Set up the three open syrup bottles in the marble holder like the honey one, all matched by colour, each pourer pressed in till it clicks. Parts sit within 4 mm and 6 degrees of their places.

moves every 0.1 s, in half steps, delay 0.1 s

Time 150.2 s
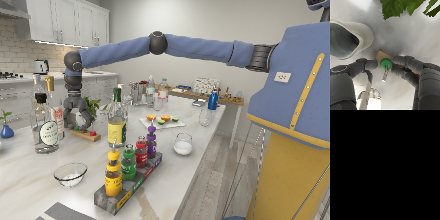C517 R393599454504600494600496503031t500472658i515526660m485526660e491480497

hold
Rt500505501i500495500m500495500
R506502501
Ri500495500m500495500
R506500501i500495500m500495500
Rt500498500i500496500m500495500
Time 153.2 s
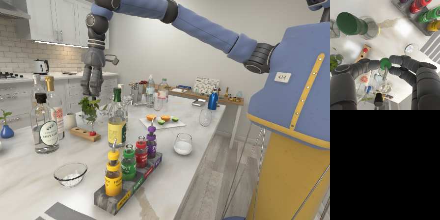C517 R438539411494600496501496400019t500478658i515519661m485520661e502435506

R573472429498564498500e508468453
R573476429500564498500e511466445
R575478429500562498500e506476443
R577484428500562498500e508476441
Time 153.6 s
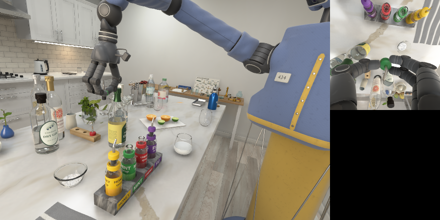C517 R454534396493600499454495411019t500478658i515519661m485520661e504427495

R575492429498562500500e509478439
R575502429498562500500e501496438
R573516431498562498500e491520439
R564542437500554498500e485536440
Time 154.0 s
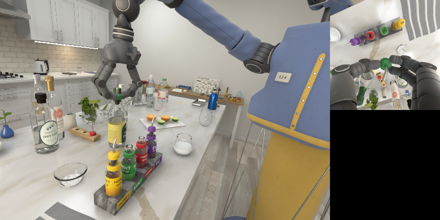C517 R468535382492600501422495438019t500478658i515519661m485520661e506424485

R554564447500544500500e482548447
R540576465500532500500e479554461
R524578480498520500500e478554476
R513560493e483542489
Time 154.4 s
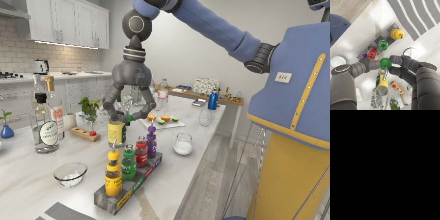C517 R478552372493600504406495465019t500478658i515519661m485520661e501435473

R506536499t500523486i500478486
R502514500
R504504499500500500500
R504500499
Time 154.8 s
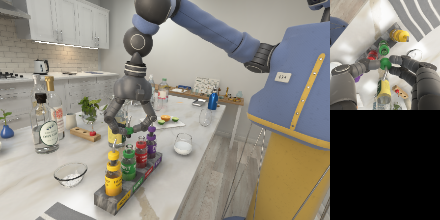C517 R478557372493600503406495466019t500478658i515519661m485520661e500438472

hold
hold
hold
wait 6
R506504490
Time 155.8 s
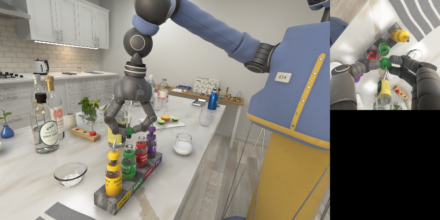C517 R478558372493600503406495466019t500478658i515519661m485520661e500438472

R510512481
R510516481
R510514488
R507512494
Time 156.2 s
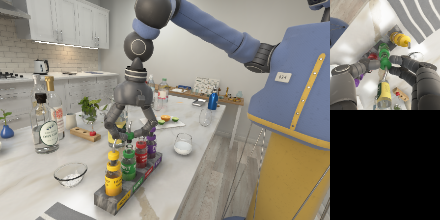C517 R479561369493600503406495466019t500478658i515519661m485520661e500440469

R504510499
R502512500
R504514499
hold
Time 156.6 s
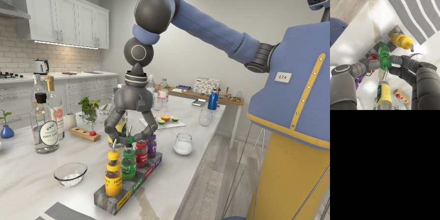C517 R480565369493600503406495466019t500478658i515519661m485520661e499443468

R504500499i500477485
hold
hold
R502508500e499506494
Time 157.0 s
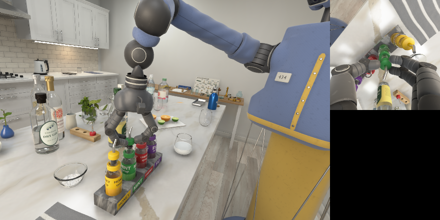C517 R480565369493600503406495466019t500478658i515519661m485520661e499443468

R502520500
R504524499
R504522499
R504528499t500524484i500479487
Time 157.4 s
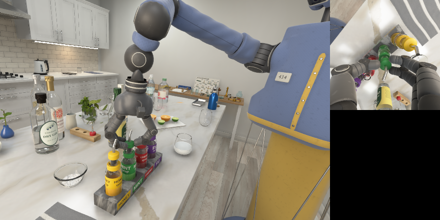C517 R480568369493600503406494466019t500478658i515519660m485520660e499444468

R502534500
R504534499
R504534499
hold
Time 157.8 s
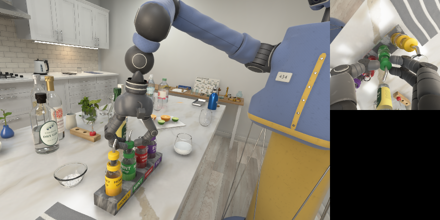C517 R480568369492600503406494466019t500478656i515519659m485520659e498445467

hold
R504520501
R504506501
R504492499e502494502
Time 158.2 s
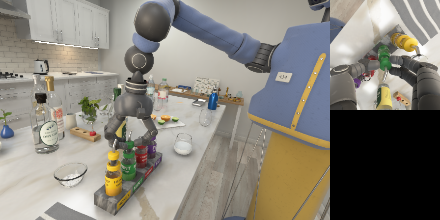C517 R480568369493600503406494466019t500478656i515519659m485520659e498445467

R504480499e503488505
R506476501e503490503
R507476503
R506486501
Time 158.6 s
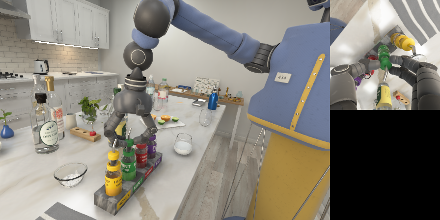C517 R480565369493600503406495466019t500478657i515519660m485520661e499442468

hold
R502496498
hold
hold
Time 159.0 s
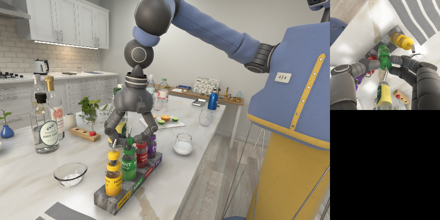C517 R480565369493600503406495466019t500478657i515519660m485520661e499442468

hold
R504504499
R504512499
R504514499
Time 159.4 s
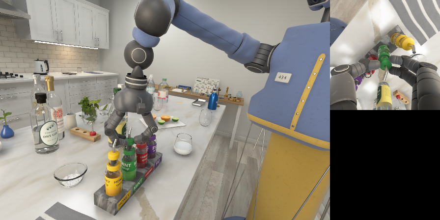C517 R480566369493600503406495466019t500478657i515519660m485520661e499443468

R504510499
R504504499
hold
hold
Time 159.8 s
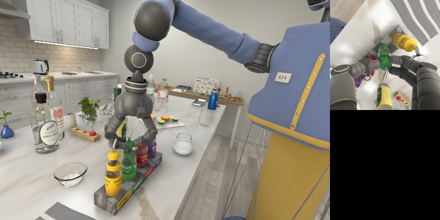C517 R480568369493600503406495466019t500478657i515519660m485520661e499444468

R502502500t500513493i500488494m500488494
R502504500t500500499i500499500m500499500
R502502500t500498500i500501500m500501500
R502498500t500497500i500503500m500503500
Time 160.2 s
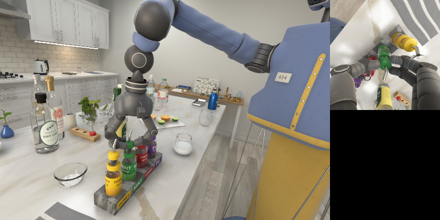C517 R480568369493600503406494466020t500477657i515519660m485520661e499445468

R504478499t500496500i500505500m500505500
R504456499t500494501i500507500m500507500e507478503
R504436499t500496501m500505500e511466504
R500430502t500499501m500502500e511466506
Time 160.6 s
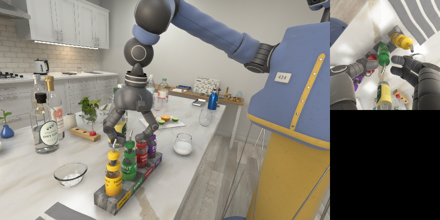C517 R480560369493600503406495466032t500471658i515525660m485527661e500439469

R480442510
R456464522
R431482533
R413492541500498500500e494506522
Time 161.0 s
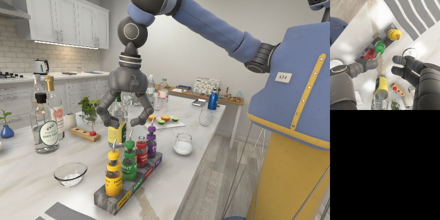C517 R473551372493600503406495466032t500472658i515527660m485527661e501436472

R405496545e494508520
R407498544498498500500e493514516
R407502544498498500500e492520512
R406504549500496500500e491522506
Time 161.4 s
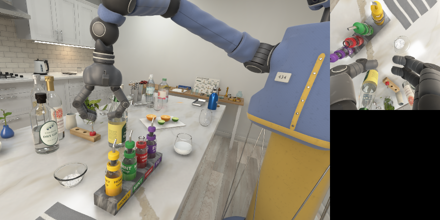C517 R448552383495600502407496464032t500472658i515527660m485527661e500438478

R409506550e493522504
R412508556498498502500e491522504
R417506563498498500500e492522510
R423504570498496500500e490522512
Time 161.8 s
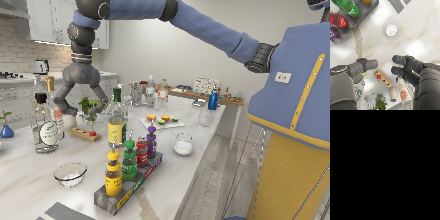C517 R428554396496600501407496462032t500472658i515527660m485527661e498441480

R436506581e491522524
R450506589500498502500e494518538
R472506598500498500500e496514558
R492504604498496500500e498508578
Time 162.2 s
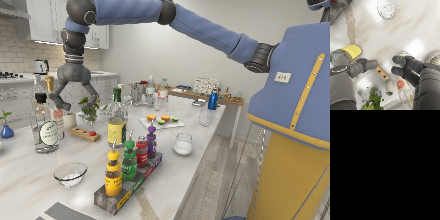C517 R416556412496600500408496460032t500472658i515527660m485527661e497443486

R508514605e502508587
R517528599500498500500e504516583
R520550582500498500500e496544575
R514572565500498500500e489570562
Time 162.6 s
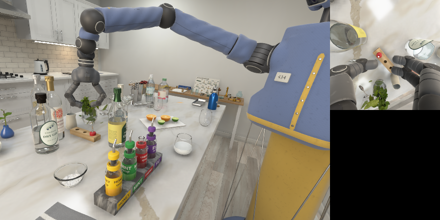C517 R417561435496600499409496458032t500472658i515527660m485527661e499444507

R509586543500498498500e487568534
R507584523
R506562507e489554504
R506538501e491550504
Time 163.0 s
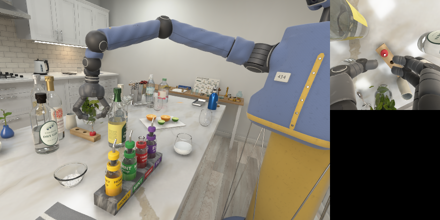C517 R419581443497600499410497457032t500472658i515527660m485527661e496459517

R504516501e494534501
hold
hold
hold
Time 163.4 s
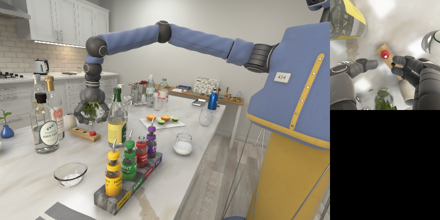C517 R419583444497600498410497457032t500472658i515527660m485527661e496462519

hold
hold
R504496499
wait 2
R503512497
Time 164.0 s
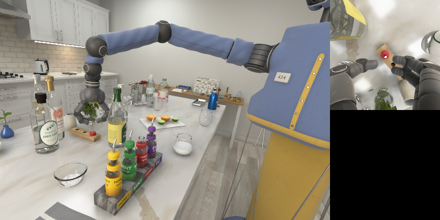C517 R419583444497600498410497457032t500472658i515527660m485527661e496462519

R505530495
R505542495
R505544497
R506540499
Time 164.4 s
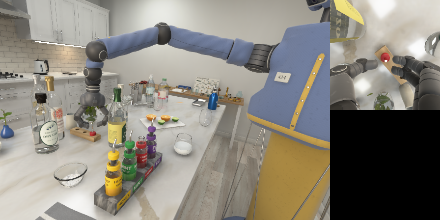C517 R419590443497600498410497457032t500472658i515527660m485527661e495465517

R504532499
R504522499
R504514499e496514489
R502508500e498504490
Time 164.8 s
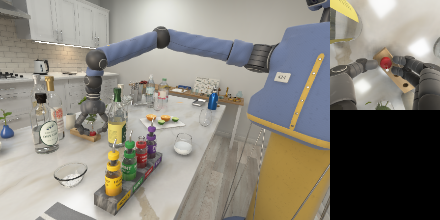C517 R420598443497600499410497457032t500472658i515527660m485527661e494470516

R502504500e498506492
Re496512491
hold
Rt500500501m500500499
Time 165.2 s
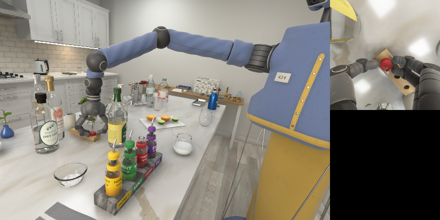C517 R419599443497600499410497457032t500472658i515527660m485527661e494470516

hold
Rt500505501i500496500m500495500
Ri500495500
R502502500i500495500
Rt500502501i500495500m500495500
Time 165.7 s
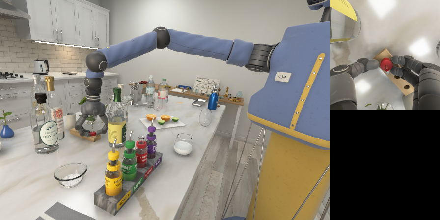C517 R419599443497600499410497457025t500476658i515524660m485523660e494470516

R503498497t500502501i500495500m500495500
Rt500497501i500495500m500500499
Rt500499500i500499500m500499499
R504500499t500508496i500493496m500492496
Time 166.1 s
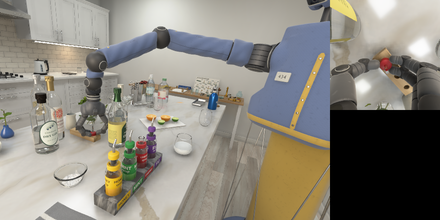C517 R419599443497600498410497457021t500476658i515519661m485521660e494470516

Rt500518490i500486492m500484492
R504496499t500524485i500480488m500479488
R504492499t500523486
R504474499t500523487i500480489m500478489
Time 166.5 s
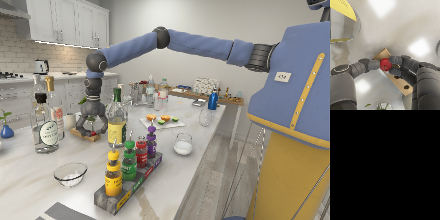C517 R419599443497600498410497457019t500478657i515519660m485520660e494470516

R504450499500498500500t500520489i500482490m500481490
R503424495500492500500t500517491i500484492m500483492
R507406492500484500500i500484491e507454494
R508396482500468500500t500518490i500483490m500482490e510440488
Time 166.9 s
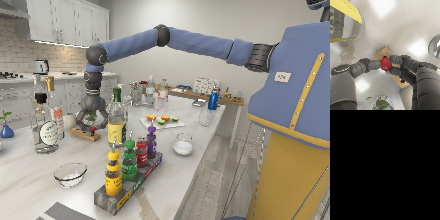C517 R419587442497600498412496453019t500478658i515519661m485520661e496462518

R512396471502454500500e507444474
R513404456502442500500t500520488i500481489m500480489e507446464
R519418445500438500500t500522486i500479487m500478487e505450456
R525430433500436500500t500524486i500478487m500477487e503454448
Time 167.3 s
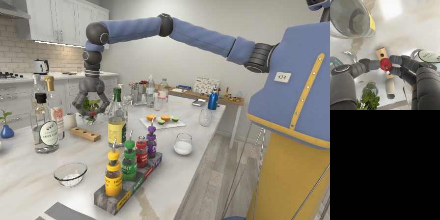C517 R422566435497600497435496424019t500478658i515519661m485520661e498449513

R531440426500436500500e502460442
R543452423500436500500e502466444
R553462425500436500500e504470450
R563470429500438500500e505472458
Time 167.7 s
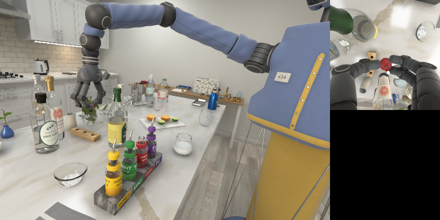C517 R429555419499600496479496402019t500479658i515519661m485521661e500439503

R572476433500438498500e507474464
R579482438500436498500e507476466
R580484442500436498500e506480472
R584490443500436498500e498502480
